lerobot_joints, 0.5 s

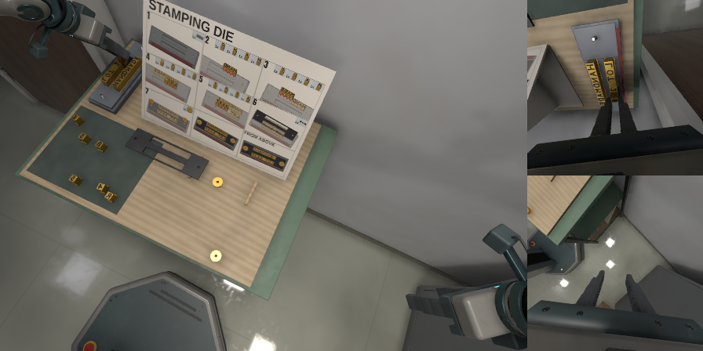R joints 99 74 -90 110 95 -97 -2, 511 -475 205, 0 1 -100, 61 -79 0, 50. L joints 102 52 -124 91 83 -42 -132, 740 392 70, 43 -9 -90, -6 99 -12, 15. Torso joints 731. Base. Camera 381 -155 717, 35 7 -94, 46 -88 10
{"right_j1.pos": 99.2, "right_j2.pos": 74.4, "right_j3.pos": -90.1, "right_j4.pos": 109.5, "right_j5.pos": 95.4, "right_j6.pos": -96.9, "right_j7.pos": -2.4, "right_grip.pos": 39, "left_j1.pos": 102.3, "left_j2.pos": 52.4, "left_j3.pos": -124.0, "left_j4.pos": 90.6, "left_j5.pos": 83.0, "left_j6.pos": -42.4, "left_j7.pos": -131.9, "left_grip.pos": 12, "t1.pos": 730.6, "forward.pos": 0.0, "left.pos": 0.0, "turn_left.pos": 0.0}

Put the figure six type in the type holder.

{"right_j1.pos": 99.3, "right_j2.pos": 74.4, "right_j3.pos": -90.1, "right_j4.pos": 109.5, "right_j5.pos": 95.4, "right_j6.pos": -97.0, "right_j7.pos": -2.4, "right_grip.pos": 39, "left_j1.pos": 101.8, "left_j2.pos": 52.0, "left_j3.pos": -124.3, "left_j4.pos": 90.2, "left_j5.pos": 82.5, "left_j6.pos": -42.3, "left_j7.pos": -131.7, "left_grip.pos": 0, "t1.pos": 730.5, "forward.pos": 0.0, "left.pos": 0.0, "turn_left.pos": 0.0}
